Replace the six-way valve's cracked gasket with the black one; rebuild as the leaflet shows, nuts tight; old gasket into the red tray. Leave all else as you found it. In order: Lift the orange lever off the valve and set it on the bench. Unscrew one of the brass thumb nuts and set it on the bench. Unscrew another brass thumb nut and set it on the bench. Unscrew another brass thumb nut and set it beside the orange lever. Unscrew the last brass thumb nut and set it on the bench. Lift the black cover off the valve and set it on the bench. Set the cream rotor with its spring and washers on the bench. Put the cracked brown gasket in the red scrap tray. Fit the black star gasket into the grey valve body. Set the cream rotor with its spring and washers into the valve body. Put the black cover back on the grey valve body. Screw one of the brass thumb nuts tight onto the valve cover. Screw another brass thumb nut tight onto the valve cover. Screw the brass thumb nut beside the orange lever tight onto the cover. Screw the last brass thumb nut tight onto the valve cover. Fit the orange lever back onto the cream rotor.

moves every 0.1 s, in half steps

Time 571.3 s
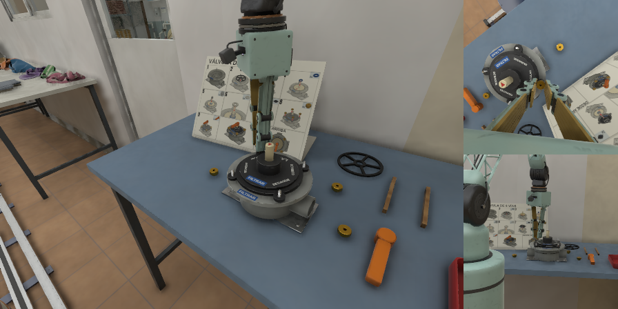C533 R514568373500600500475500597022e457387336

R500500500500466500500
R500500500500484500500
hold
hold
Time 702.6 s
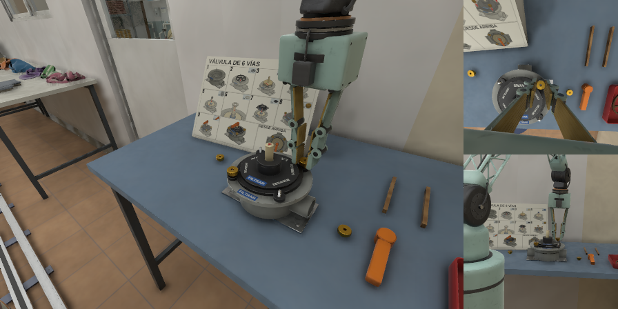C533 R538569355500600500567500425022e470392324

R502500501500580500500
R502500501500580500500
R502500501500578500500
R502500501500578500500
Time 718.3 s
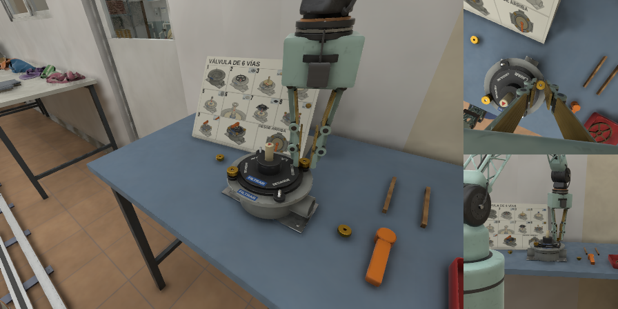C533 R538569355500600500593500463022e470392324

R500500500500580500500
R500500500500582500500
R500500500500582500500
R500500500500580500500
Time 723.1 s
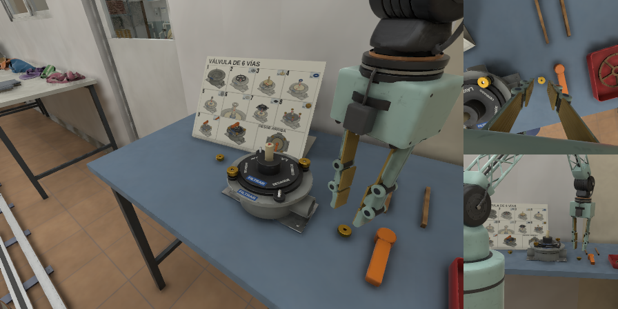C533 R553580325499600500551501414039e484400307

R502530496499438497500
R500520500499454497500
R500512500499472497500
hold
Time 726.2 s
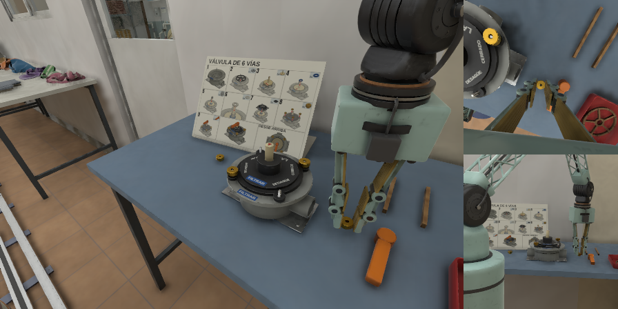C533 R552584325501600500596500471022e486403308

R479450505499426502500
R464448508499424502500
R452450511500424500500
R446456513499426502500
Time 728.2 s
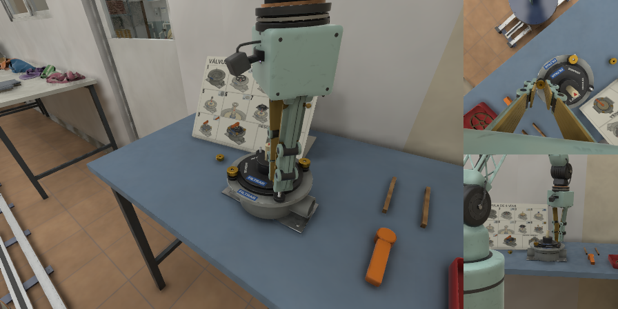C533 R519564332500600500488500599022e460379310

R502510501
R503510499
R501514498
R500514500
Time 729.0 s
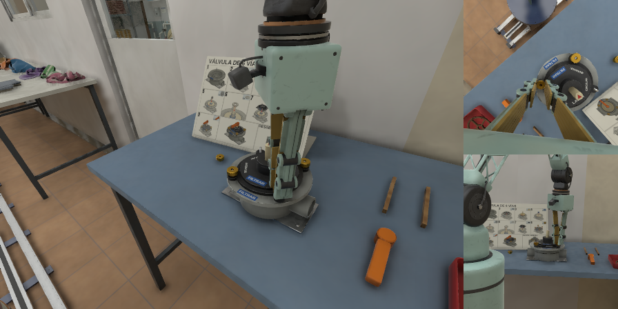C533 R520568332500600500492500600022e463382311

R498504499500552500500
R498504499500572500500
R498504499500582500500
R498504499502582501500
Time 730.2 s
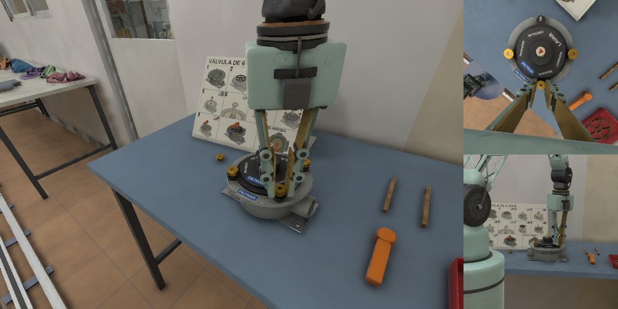C533 R519568332500600500600500491022e463382311

R500504500500582500500
R500504500500582500500
R500504500500582500500
R500504500500584500500
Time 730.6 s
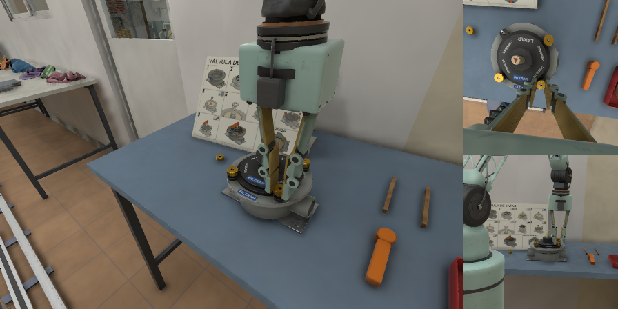C533 R519569332500600500576500435022e463382311

R502504501500584500500
R502504501500582500500
R500504500500582500500
R500504500500582500500
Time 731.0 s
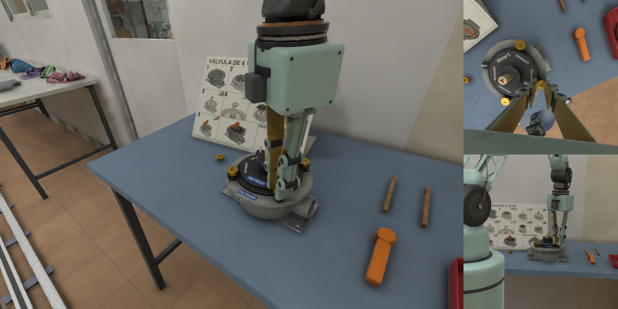C533 R519569332500600500522500403022e463382312

R501502498500582500500
R501502498500582500500
R501502498501582498500
R501502498500582500500
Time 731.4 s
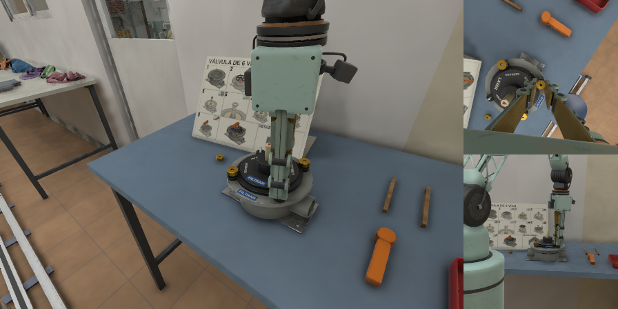C533 R519569332500600500462500408022e463382312

R501502498500584500500
R501502498500584500500
R501502498500582500500
R501502498500582500500
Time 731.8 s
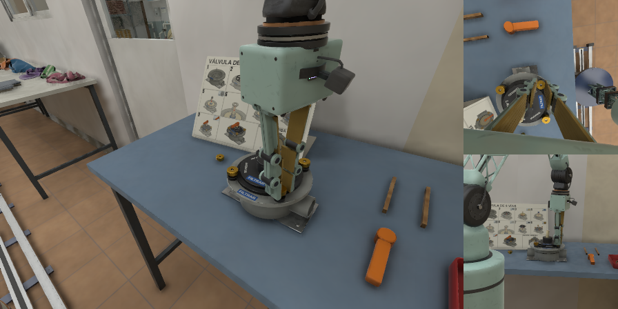C533 R519569332500600500415500448022e463382312

R501502498500582500500
R501502498500580500500
R501502498500580500500
R501502498500580500500
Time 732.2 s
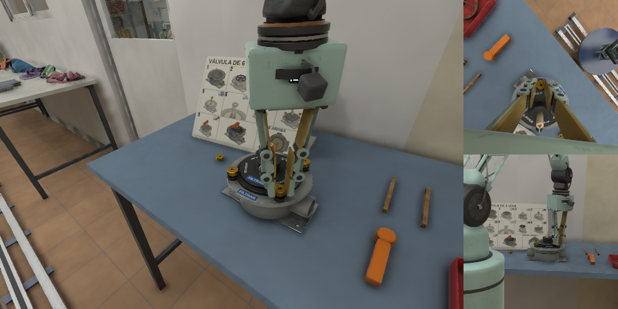C533 R520569332500600500400500506022e463382311

R499502497500582500500
R499502497500582500500
R499502497500582500500
R499502497500578500500
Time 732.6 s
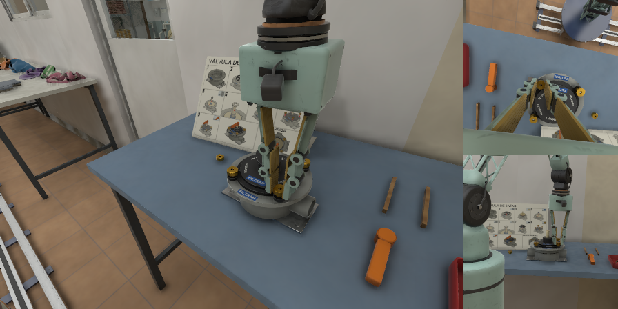C533 R520569332500600500422500563022e463382311

R499502497500560500500
R498502499498538499500
R498502499500518500500
R498502499500506500500
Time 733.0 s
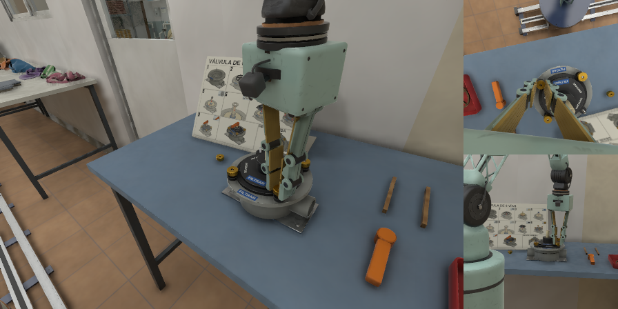C533 R520569332500600500446500584022e463382311

R499502497
hold
R499502497500500500513
hold
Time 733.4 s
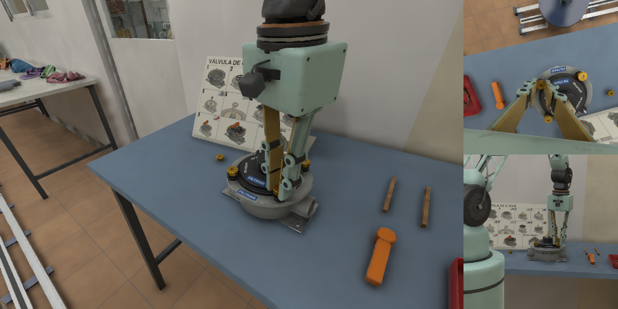C533 R520569332500600500446500584022e463382311

hold
R500502500
R499500502500498500500
R500500500500484500500
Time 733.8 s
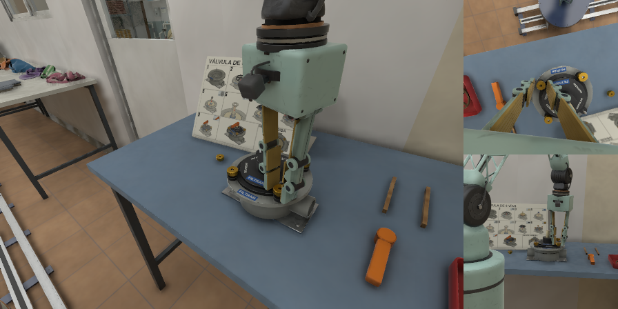C533 R519569332500600500446500584035e463382311

R500500500500468500500
R500500500500446500500
R500500500500428500500
R500500500500422500500
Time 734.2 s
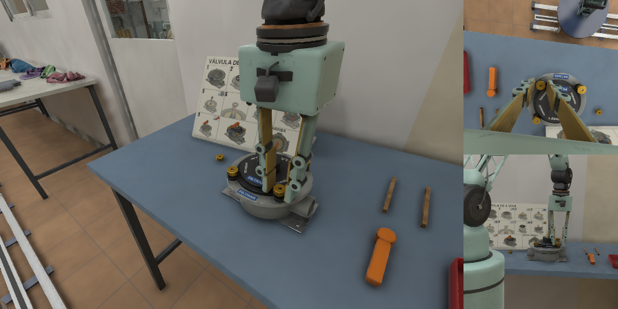C533 R519569332500600500418500557035e463382311

R500500500500422500500
R500500500498420499500
R500500500498420499500
R500500500500420500500
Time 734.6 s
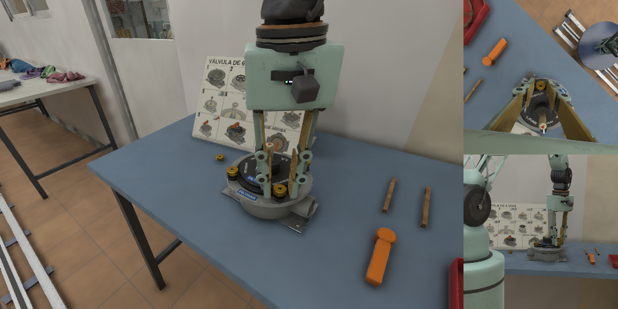C533 R519569332500600500400500500035e463382312

R500500500500422500500
R500500500500422500500
R500500500500420500500
R500500500500420500500
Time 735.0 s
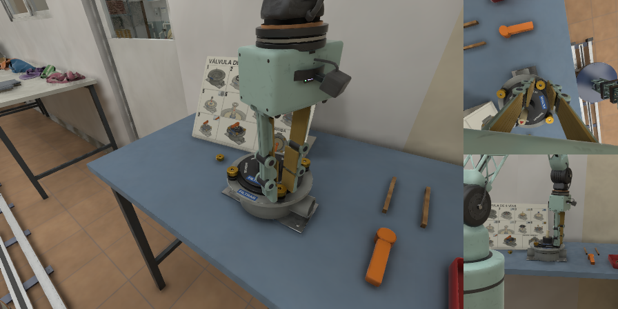C533 R519569332500600500418500443035e463382311

R500500500500422500500
R500500500500422500500
R500500500500422500500
R500500500500420500500
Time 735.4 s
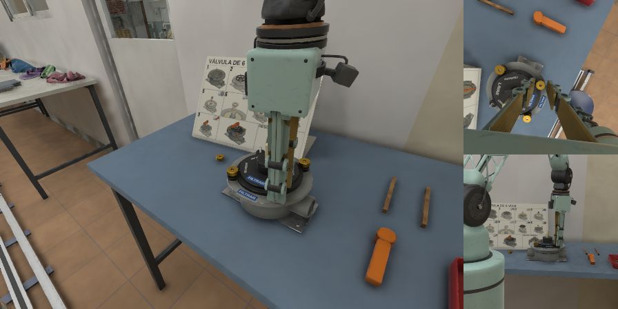C533 R519569332500600501464501407035e463382311

R500500500498420499500
R500498500498420499500
R500498500500422500500
R500500500499422502500
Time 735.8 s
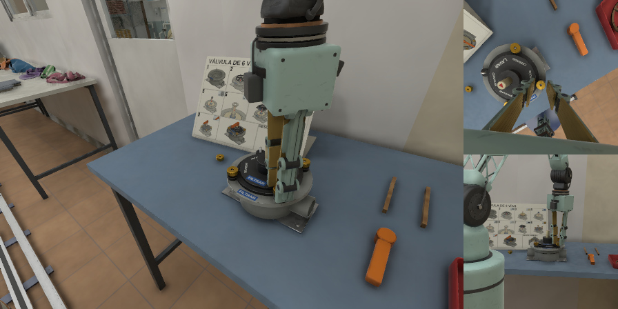C533 R519569332500600500525500403035e463382311

R500502500500422500500
R502500501500420500500
R501498498500420500500
R500500500500422500500
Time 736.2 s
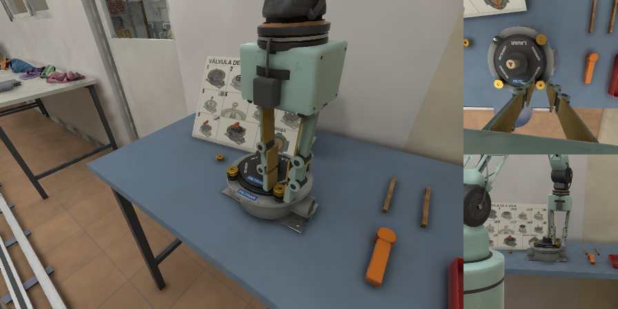C533 R520569332500600500576500435035e463382311

R498500499500422500500
R500500500500422500500
R500500500500422500500
R500500500500420500500
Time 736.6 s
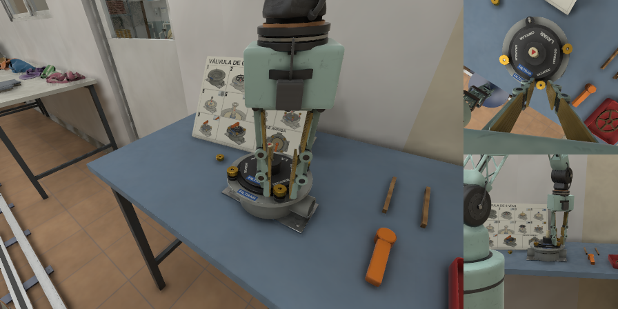C533 R519569332500600500599500489035e463382311

R500500500500420500500
R500500500500420500500
R500500500500422500500
R500500500500422500500
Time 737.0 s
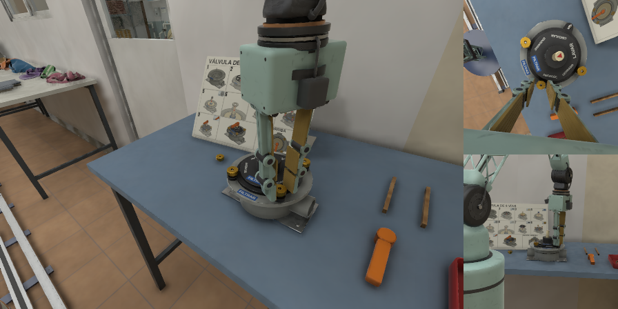C533 R519569332500600500588500548035e463382311

R500500500500422500500
R500500500500422500500
R500500500500422500500
R500500500500432500500
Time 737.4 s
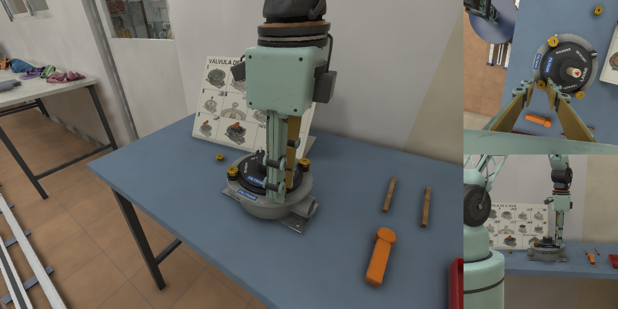C533 R519569332500600500545500589035e463382311

R500500500500452500477
R500500500500474500500
R500500500500490500500
hold
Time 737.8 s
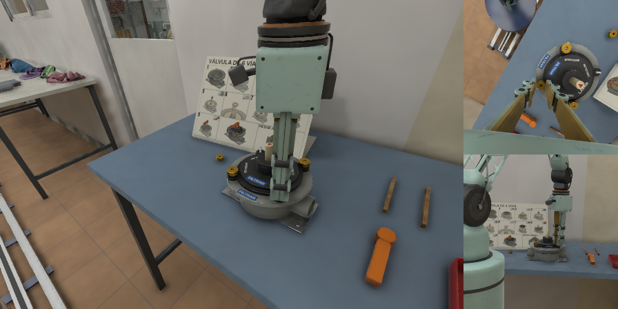C533 R520569332500600500522500598023e463382312

hold
hold
hold
R500500500500510500500
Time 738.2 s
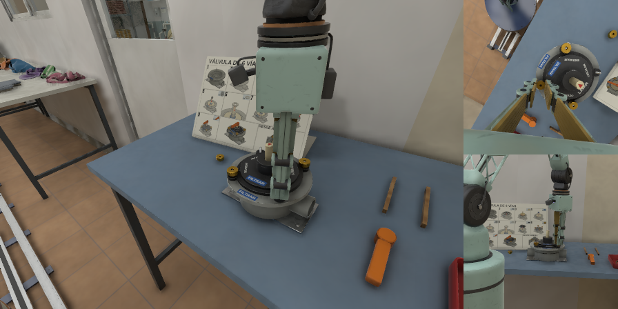C533 R520569332500600500522500598022e463382312

R500500500500524500500
R500500500500544500500
R500500500500564500500
R500500500500576500500
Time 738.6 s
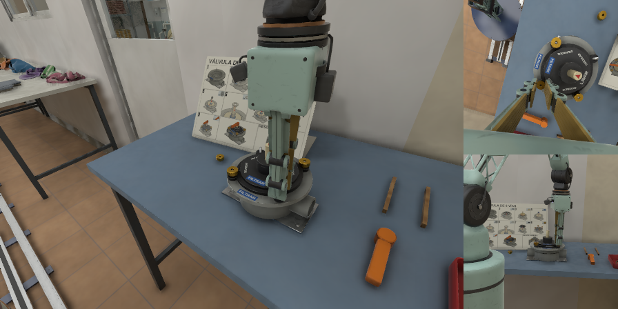C533 R520569332500600500552500586022e463382312

R500500500500578500500
R500500500500580500500
R500500500500580500500
R500500500500578500500
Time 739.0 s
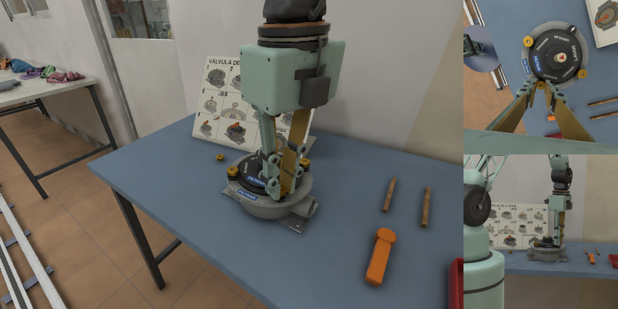C533 R520569332500600500591500541022e463382311

R500500500500578500500
R500500500500580500500
R500500500500580500500
R500500500500578500500
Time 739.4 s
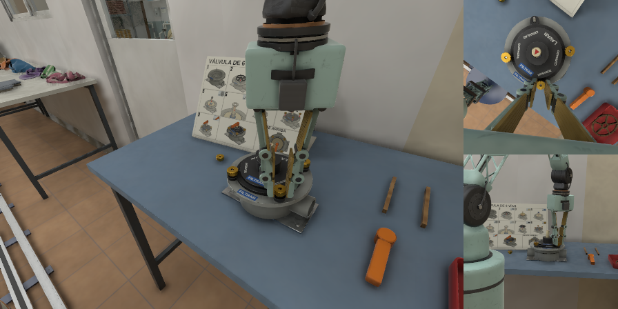C533 R519569332500600500598500481022e463382311

R500500500500578500500
R500500500500580500500
R500500500500580500500
R500500500500580500500
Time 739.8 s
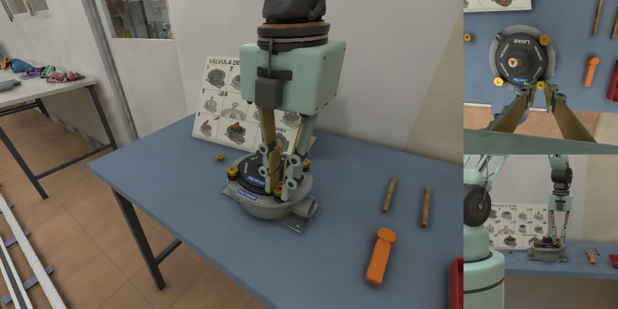C533 R519569332500600500570500429022e463382311

R500500500500578500500
R500500500500578500500
R500500500500578500500
R500500500500580500500
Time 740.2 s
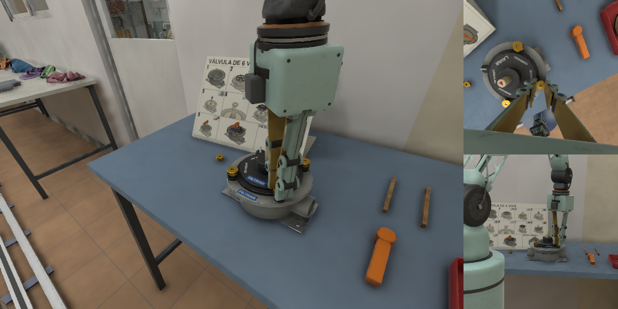C533 R519569332500600500517500401022e463382311

R500500500500580500500
R500500500500580500500
R500500500500580500500
R500500500500578500500
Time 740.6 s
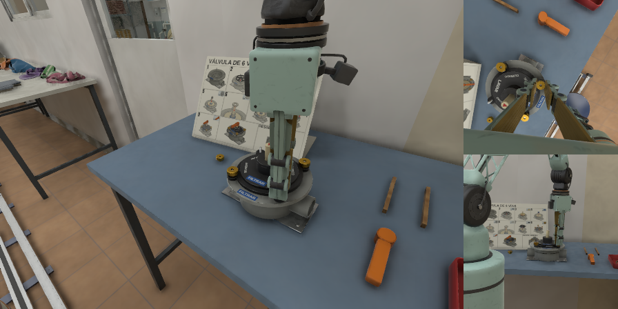C533 R519569332500600500457500410022e463382312

R500500500500578500500
R500500500500580500500
R500500500500580500500
R500500500500578500500
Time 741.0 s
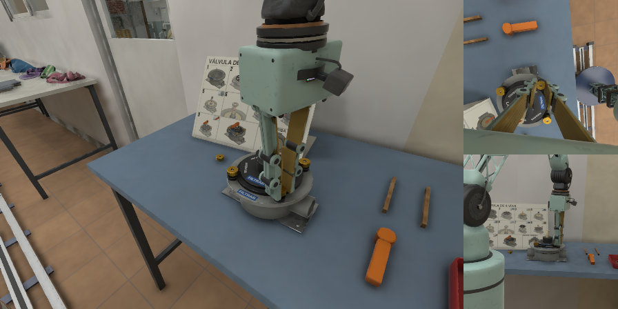C533 R519569332500600500413500450022e463382312

R500500500500578500500
R500500500500580500500
R500500500500580500500
R500500500502578501500
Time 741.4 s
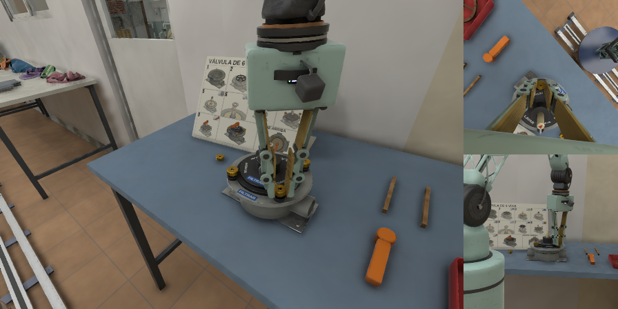C533 R519569332500600500400500509022e463382312

R500500500500578500500
R500500500500580500500
R500500500500580500500
R500500500500574500500
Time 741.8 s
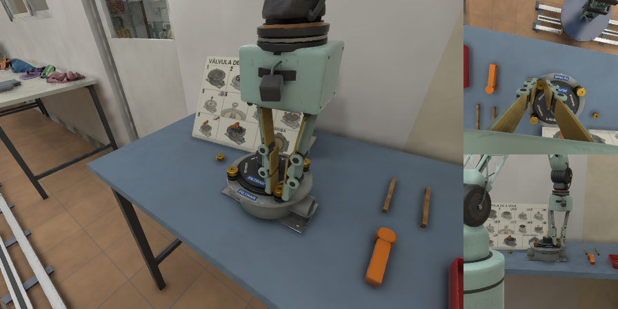C533 R520569332500600500423500564022e463382312

R500500500500556500500
R500500500500538500500
R500500500500518500500
hold
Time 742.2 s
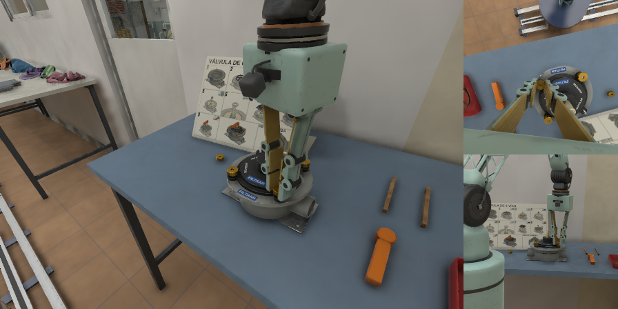C533 R520569332500600500446500584022e463382312

hold
R500500500500500500513
hold
hold
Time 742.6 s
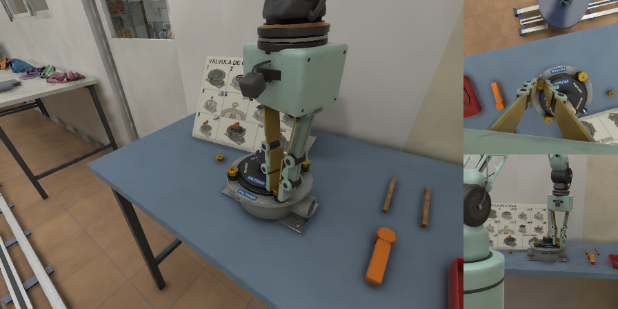C533 R520569332500600500447500585025e463382312

hold
hold
hold
R500500500500496500500
R500500500500484500500
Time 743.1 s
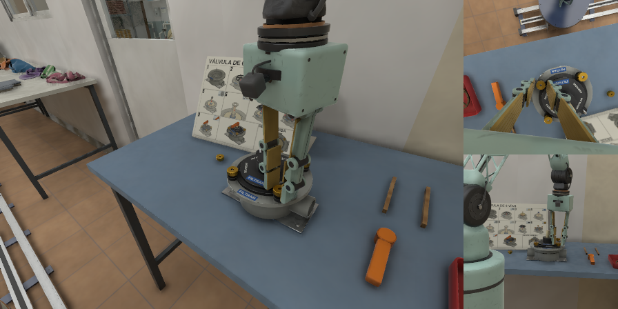C533 R520569332500600500445500584035e463382312

R500500500500468500500
R500500500500446500500
R500500500500430500500
R500500500500422500500
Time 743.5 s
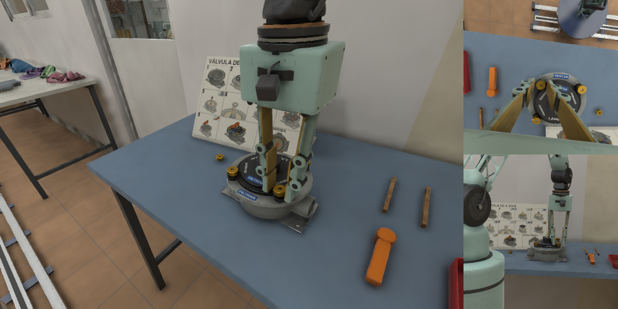C533 R520569332500600500418500558035e463382312

R498500499500420500500
R500500500500420500500
R500500500500422500500
R500500500500422500500
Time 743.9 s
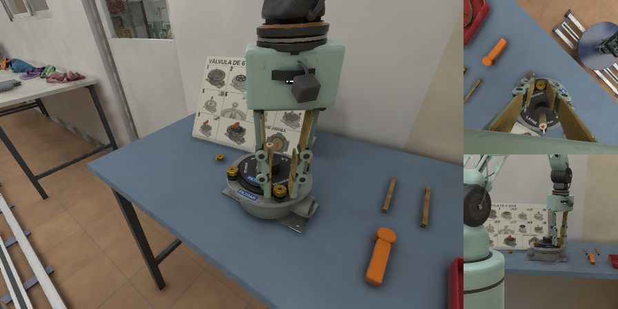C533 R519569332500600500400500500035e463382312

R500500500500420500500
R500500500500422500500
R500500500500422500500
R500500500500420500500
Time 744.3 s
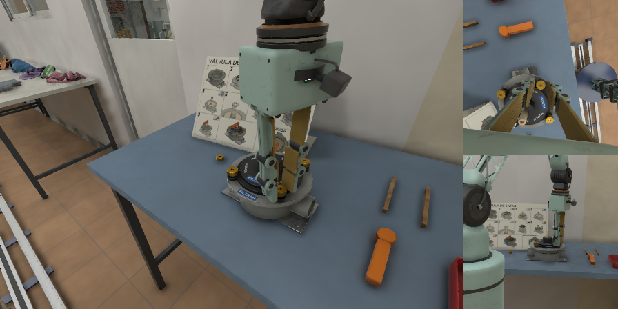C533 R519569332500600500417500444035e463382312

R500500500500420500500
R500500500500422500500
R500500500500422500500
R500500500500422500500
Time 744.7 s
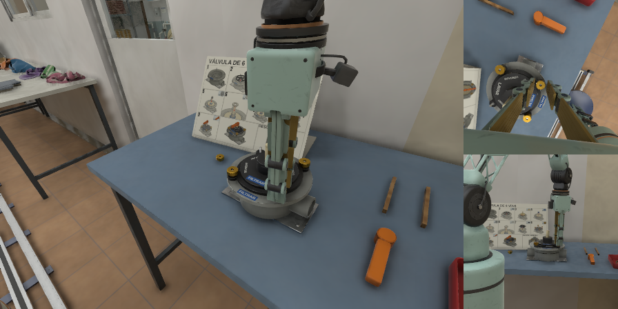C533 R519569332500600500465500406035e463382312

R500500500500420500500
R500500500500420500500
R500500500500422500500
R500500500500422500500
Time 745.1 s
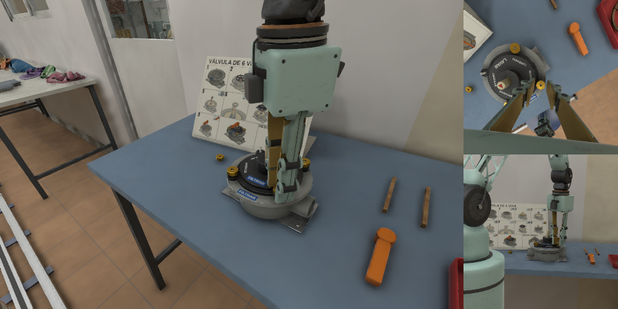C533 R519569332500600500524500403035e463382311

R500500500500420500500
R500500500500420500500
R500500500498422499500
R500500500498422499500
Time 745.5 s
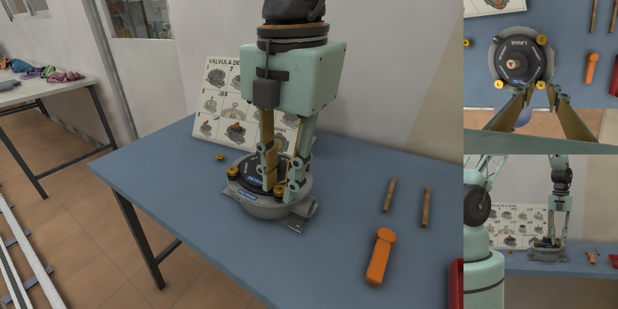C533 R519569332500600500576500435035e463382311

R500500500500420500500
R501500498500422500500
R500500500500422500500
R499500502500420500500
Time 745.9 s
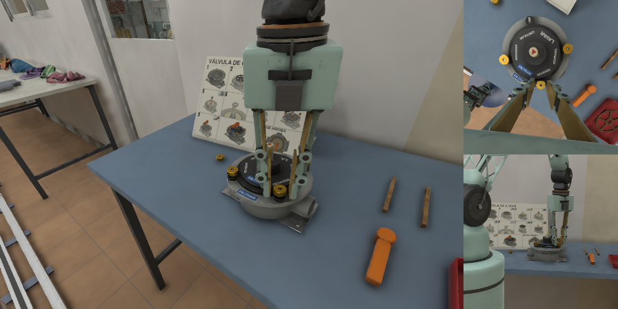C533 R519569332500600500599500489035e463382311

R500500500500422500500
R500500500500422500500
R500500500500420500500
R500500500500420500500
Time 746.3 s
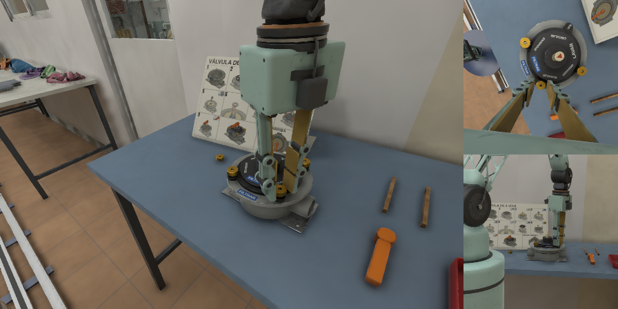C533 R519569332500600500588500548035e463382312

R500500500500422500500
R500500500500422500500
R500500500500422500500
R500500500500434500500
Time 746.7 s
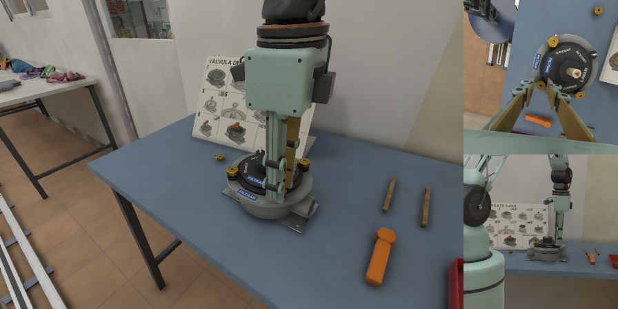C533 R519569332500600500545500589035e463382312

R500500500500452500477
R500500500500472500500
hold
hold
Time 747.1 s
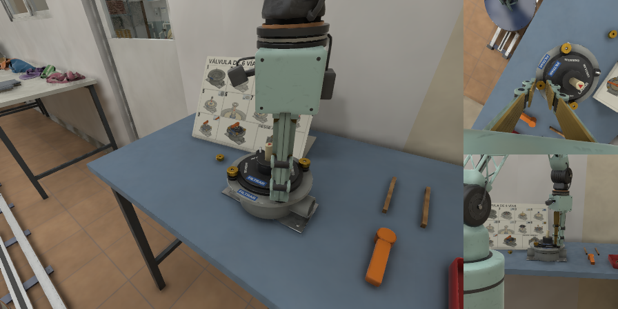C533 R519569332500600500522500598023e463382312

hold
hold
hold
R500500500500508500500
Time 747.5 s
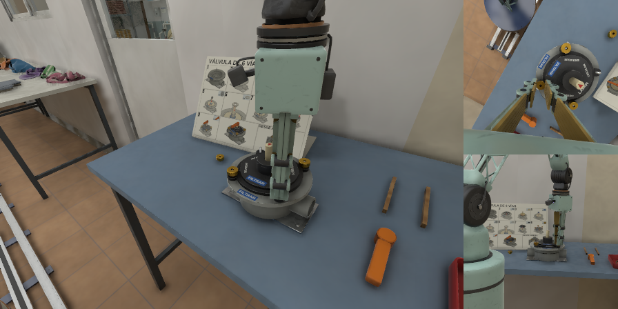C533 R519569332500600500522500598022e463382312

R500500500500522500500
R500500500500544500500
R500500500500564500500
R500500500500576500500
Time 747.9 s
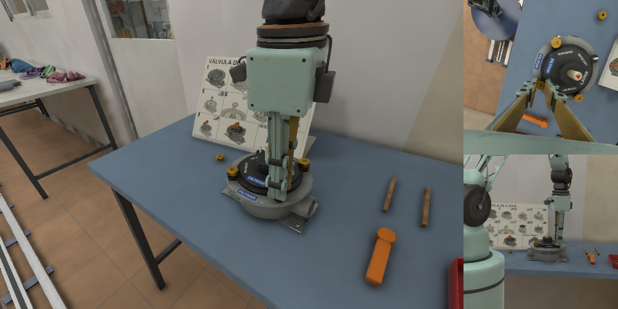C533 R519569332500600500551500586022e463382312

R500500500500580500500
R500500500500578500500
R501500498500578500500
R501500498500580500500
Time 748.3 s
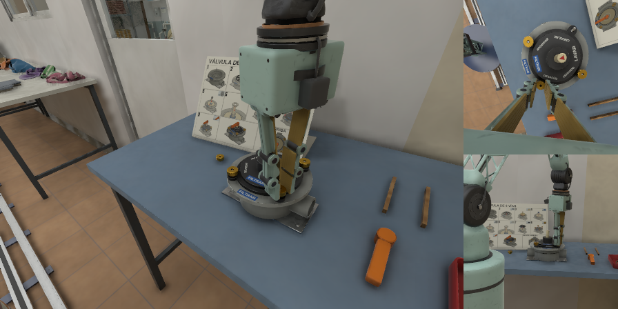C533 R519569332500600500591500541022e463382312

R500500500500580500500
R500500500500578500500
R498500499500578500500
R499500497500578500500
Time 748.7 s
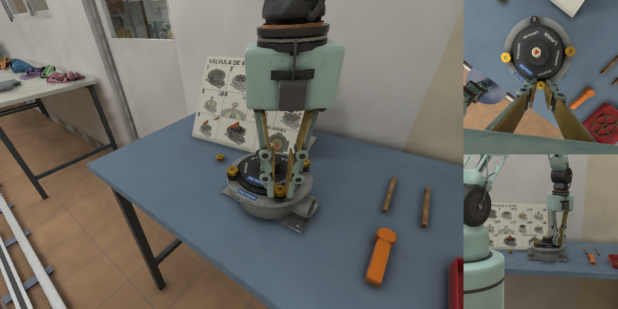C533 R520569332500600500598500482022e463382312

R499500497500580500500
R498500499500580500500
R498500499500580500500
R498500499500580500500
